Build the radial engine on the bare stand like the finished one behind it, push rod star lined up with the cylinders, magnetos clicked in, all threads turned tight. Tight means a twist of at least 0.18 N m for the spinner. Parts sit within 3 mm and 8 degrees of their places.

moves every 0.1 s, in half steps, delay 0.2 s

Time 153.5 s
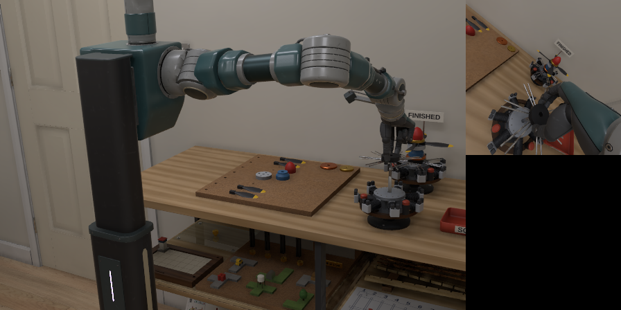C517 R600623632499600501551499586040t515514624i524569626m506569625r489542556l478542551e544546548

R496506500
R496504500
hold
hold
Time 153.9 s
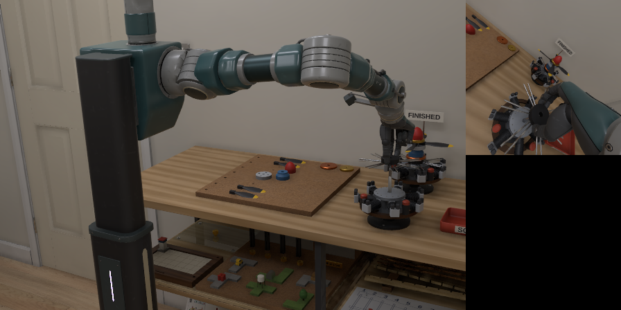C517 R600624632499600501551500586040t515514624i524569626m506569625r489542556l478542551e544546549

R496508502
R496526502
R496542500
R498546500
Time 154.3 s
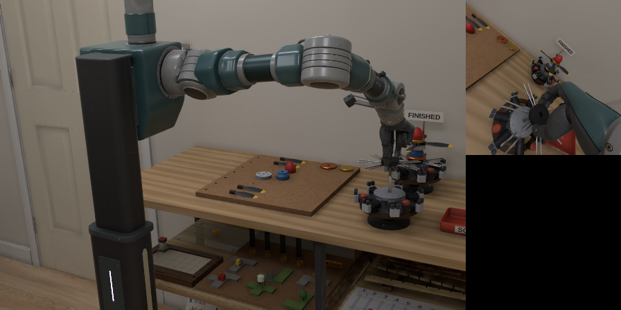C517 R600626633499600501551499586040t515514624i524569626m506569625r489542556l478542551e544546549

R496546500
R494544502
R494544502
R494546502
